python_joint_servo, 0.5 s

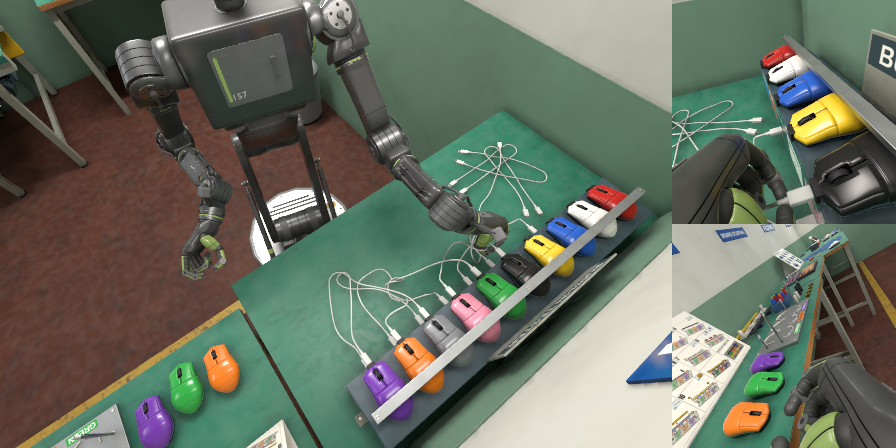R joints -25 12 -14 128 -55 -55 141, 408 -260 105, 92 16 -35, 17 -99 -1, 10, tips 17 29 107, 18 65 108, 6 43 74, -10 40 66, -22 39 59. L joints 39 10 -3 71 -33 -94 107, 600 413 97, 43 15 -89, 30 -95 -1, 0, tips 17 -36 106, 19 -54 108, 7 -45 63, -10 -42 56, -22 -42 51. Torso joints 457. Base. Camera 790 -31 855, -47 13 -87, 35 94 -5
right.servo_j([-0.428, 0.214, -0.243, 2.234, -0.963, -0.953, 2.452])
right.gripper.move(0.010)
right.move_thumb(0.017, 0.029, 0.107)
right.move_index(0.018, 0.065, 0.108)
right.move_middle(0.006, 0.043, 0.074)
right.move_ring(-0.010, 0.040, 0.066)
right.move_little(-0.022, 0.039, 0.059)
left.servo_j([0.674, 0.181, -0.058, 1.241, -0.577, -1.644, 1.865])
left.gripper.move(0.000)
left.move_thumb(0.017, -0.036, 0.106)
left.move_index(0.019, -0.054, 0.108)
left.move_middle(0.007, -0.045, 0.063)
left.move_ring(-0.010, -0.042, 0.056)
left.move_little(-0.022, -0.042, 0.051)
torso.move(0.457)
base.move(0.000, 0.000, 0.000)

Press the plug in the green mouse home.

right.servo_j([-0.426, 0.213, -0.243, 2.232, -0.962, -0.954, 2.451])
right.move_thumb(0.017, 0.029, 0.106)
right.move_index(0.018, 0.064, 0.108)
right.move_little(-0.021, 0.039, 0.059)
left.servo_j([0.716, 0.170, -0.030, 1.183, -0.564, -1.640, 1.891])
left.move_thumb(0.020, -0.055, 0.094)
left.move_index(0.023, -0.035, 0.095)
left.move_ring(-0.010, -0.043, 0.055)
left.move_little(-0.021, -0.041, 0.051)
base.move(0.000, 0.000, 0.001)
